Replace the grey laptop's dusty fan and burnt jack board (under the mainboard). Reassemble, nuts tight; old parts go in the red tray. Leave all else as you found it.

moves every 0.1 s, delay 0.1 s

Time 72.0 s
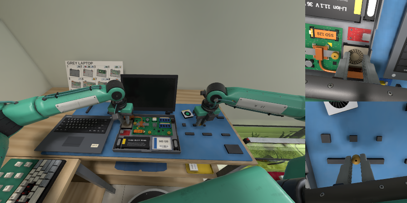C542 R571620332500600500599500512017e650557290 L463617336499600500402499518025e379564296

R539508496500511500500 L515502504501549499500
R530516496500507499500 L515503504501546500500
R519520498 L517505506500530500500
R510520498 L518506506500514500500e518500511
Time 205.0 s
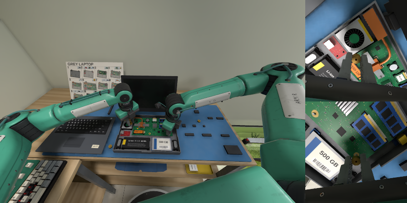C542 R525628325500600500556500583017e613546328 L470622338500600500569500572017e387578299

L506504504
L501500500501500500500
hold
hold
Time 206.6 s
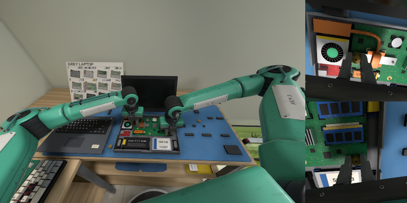C542 R525631325501600501600499495017e613549329 L474628341499600500598501483017e390577302

R500501499500560501500 L500500499501559499500
R500501499501560501500e501505500 L500500499500559500500
R500501499501559501500 L500500499500559500500
R500501498500559501500e501504500 L500500499500559500500e499492501
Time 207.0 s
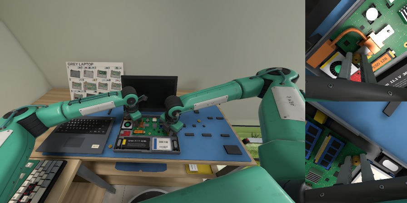C542 R525631325501600501558500419017e613550329 L474628341499600500548500412017e390574302

R500501498500560501500 L500500498501559500500
R499501498501560501500 L500500498501559499500
R499501498501560501500e501506500 L500500498500559499500
R499501498500560501500 L500500498500559500500e500493501
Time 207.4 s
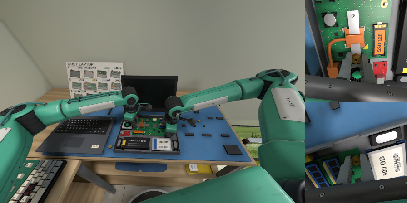C542 R525631325501600501473501404017e614552328 L474628341499600500461500408017e390571302

R499501498500559501500 L501500498501559500500
R499501498500559501500 L501500498501559500500
R499501498500560501500e501507500 L501500498500560499500
R499500499500560501500 L501500498500560499500
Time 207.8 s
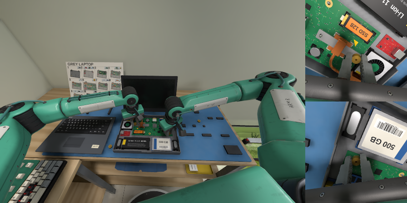C542 R525631325501600501408501461017e614554328 L474628341499600501404499472017e390569303

R499500499500559501500e499505501 L500500498500559499500e501496501
R499500499500559501500 L500500498500559499500
R499500499500555501500 L500500498500555499500
R499500499500534501500e499502500 L500500498500534500500
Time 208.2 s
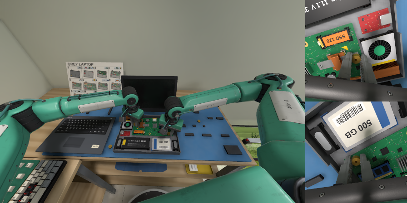C542 R525632325501600501412500548017e614556328 L474629341499600500419499558017e390567303

R499500499500512501500 L500500498500512500500
hold
hold
R499500499500475500510 L500499498500475500510
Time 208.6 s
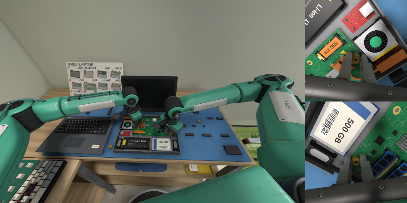C542 R525632325501600501431500572017e614557328 L474629341499600500440499580017e390567303

R499499499500450500508 L500499498500450500508e500502500
R500499499500441500500 L500499499500441500500
R500498499500441499500e499494501 L500498500500440500500
R500498499500441499500 L500498499500441500500
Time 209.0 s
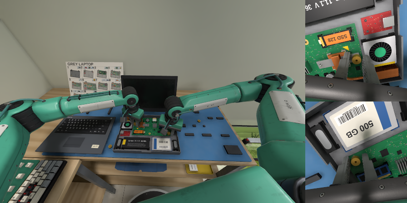C542 R525631325500600500402500521025e615556328 L474628341499600500406499533025e390567303

R500498500500441500500e498494500 L499499499500441500500
R500498499500441500500 L499499499499441500500
R500498499500441500500 L499498499499441500500e501504500
R500499499500441499500 L500499499500441500500
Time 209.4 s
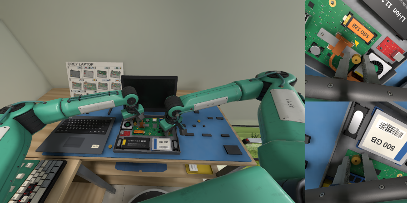C542 R525631325500600500422501437025e614553328 L474628341500600500415500447025e390570302

R500499500501441499500e497495501 L500500499500441501500
R499499499500441500500 L499500499500441501500e501505500
R499499499500441500500 L499499499500441500500
R500499499500441499500 L500499499500441500500
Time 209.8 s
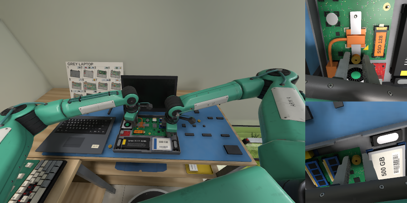C542 R525631325500600501501501400025e614551328 L474628341499600500489500401025e390572302

R500500499500441499500e497496501 L500499499499441500500e501505500
R499499499500441499500 L500499499499441500500
R499499499500441499500 L499499499500441500500
R500499499500441499500e497496501 L499500499500441500500
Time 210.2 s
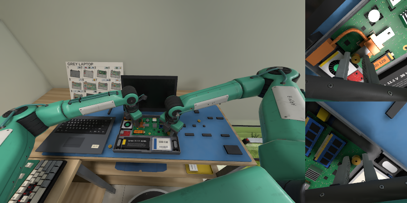C542 R525631325500600501579500438025e613550329 L474628341499600500571500429025e390574302

R500499499500441499500 L499499499500441500500
R499499499500441500500 L500499499500441500500e500506499
R499500499500449500475 L500500499500449500475
R500499499500490499500e499498501 L500499499500491500500
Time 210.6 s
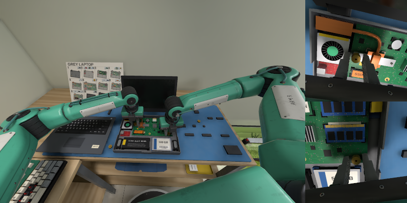C542 R525631325500600501597500523025e613549329 L474628341500600500599500511025e390577301

R500499499500535500500 L500499499500535500500
R500499499500556500500e499502501 L500499499500555500500
R500499499500559501500 L500499499500559499500
R499499499500559501500 L500499499500560499500e500493501
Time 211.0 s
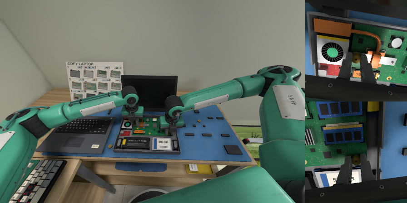C542 R525631325501600501600499495017e613549329 L474628341499600500599501483017e391576302

R499499499500559501500 L500499499501559500500
R499499499500559501500e501504500 L500499499501559500500
R499499499500559501500 L500499499501559500500
R499499499501559501500e500503500 L500499499500559499500e500493501
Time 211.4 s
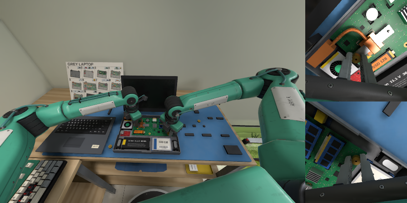C542 R525631325501600500558500419017e613551329 L474628341499600500548500412017e390574302

R499499499501559501500 L501499499500559499500
R499499499501559501500e502503500 L501499499501559499500
R499499499501559501500 L501499499501559499500
R499499499501559501500 L500499499501559499500
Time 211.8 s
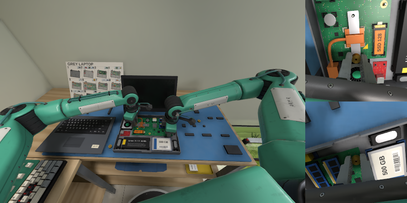C542 R525631325501600500473501404017e614552329 L474628341499600500462499408017e390571302

R499499499501559501500e501504500 L500499499501559499500e501494501
R499499499501559501500 L500499499501560499500
R499499499500559501500e500503500 L500499499501560499500
R499498499500559501500 L500499499501559499500
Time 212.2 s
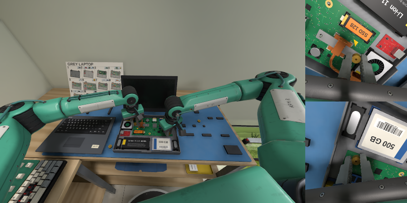C542 R525631325501600501408501461017e614554328 L474628341499600500404499473017e390568303

R499498499500559501500 L500499499501559499500
R499498499500559501500e501504500 L500499499500559499500e501497501
R500498499500551501510 L500499499500550499510
R500498499500510500508 L500499499500509499508
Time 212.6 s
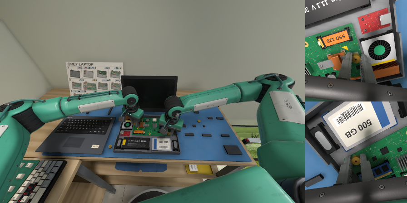C542 R525631325500600501412500548017e615556328 L474628341499600500419499558017e390567303

R500499499500465500500e500497500 L500499499500465500500
R499500499500445499500 L500499499500445500500e500502500
R499499499501441499500 L500499499500441500500
R499499499500441500500 L499499499500441500500
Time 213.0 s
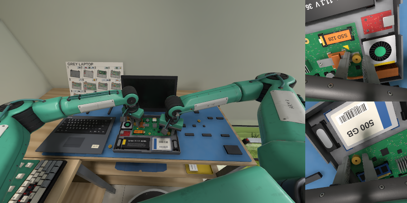C542 R525631325501600500402501522025e614555328 L474628341500600500406500533025e390567303

R500499499500441500500e498495500 L499499499500441500500
R500499499500441499500 L499500498499441501500
R500499499500441499500 L499499499499441501500e502502501
R500500499500441499500 L500499499500441500500
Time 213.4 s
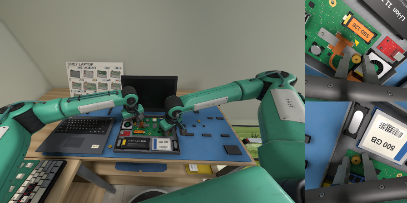C542 R525631325500600501422501437025e614553329 L474628341499600500415500447025e390570302

R500499499500441500500e499495500 L500499499500441500500
R499499499500441500500 L500499499500441500500
R499499499500441499500 L499499499500441500500
R500499499500441499500e498496501 L499500499499441500500e502507500
